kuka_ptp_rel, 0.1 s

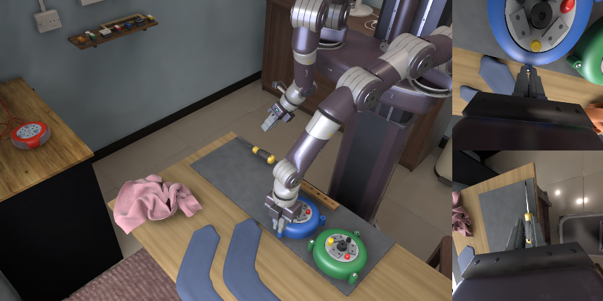R joints -18 32 68 102 -134 42 69, 285 -227 127, 29 -40 -87, -95 -6 -30, 16. L joints -13 82 13 50 0 35 17, 551 80 64, 1 0 -100, -8 100 0, 8. Torso joints 870. Base. Camera 1125 474 976, -50 -55 -67, -74 67 0

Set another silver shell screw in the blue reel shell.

R: GRIP(15.2)
L: PTP_REL {A1 -0.08, A2 -0.09, A3 0.14, A4 0.17, A5 -0.01, A6 -0.22, A7 0.09}
L: GRIP(0.0)
